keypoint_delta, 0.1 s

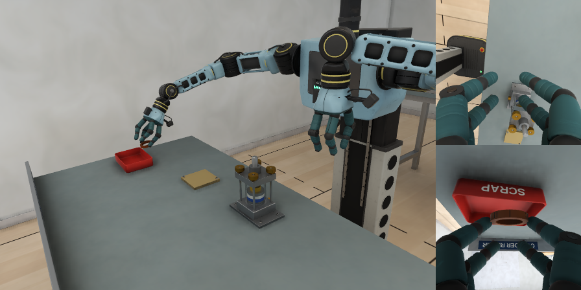R -323 438 1203, -48 75 -46, 68 -1 -73, 44, tips 19 -29 131, 19 32 131, -19 20 129, -19 -20 129. L 242 290 693, 1 100 0, -74 0 -68, 27, tips 19 22 131, 19 -21 131, -19 -22 131, -19 23 131. Base. Camera 530, -2 37 93, 100 6 0

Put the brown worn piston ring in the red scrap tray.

R499500501511500488490500511t500505499i502492499m500500500r500500500 L500500501496499496503499502t500500500i500500500m500500500r500500500 B514486500
